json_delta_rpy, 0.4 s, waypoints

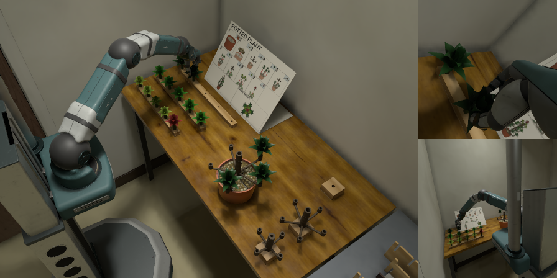R 665 418 844, -1 1 -100, 85 53 0, 27, tips 15 17 124, 15 74 125, 7 44 74. Base. Camera 104 -806 1976, 29 56 -77, 88 -47 0

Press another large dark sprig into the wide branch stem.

{"arm": {"position": {"x": 0.0, "y": 0.0, "z": -0.2}, "grip": 0.06, "thumb": {"thumb_x": 0.1, "thumb_y": 5.3, "thumb_z": 0.0}, "index": {"index_x": 0.1, "index_y": -8.5, "index_z": 0.1}, "middle": {"middle_x": 0.0, "middle_y": -0.1, "middle_z": -0.6}}}
